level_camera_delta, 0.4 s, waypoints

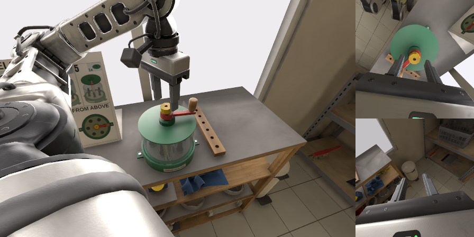R 564 186 -61, 24 57 78, 95 1 -30, 42. L -31 223 318, 0 100 0, -70 -1 72, 53. Base. Head 46 42. Camera 426, 0 67 74, 100 0 0

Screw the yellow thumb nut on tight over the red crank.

R500500499500500500500 L491459472498500477516 B500500500 E499500
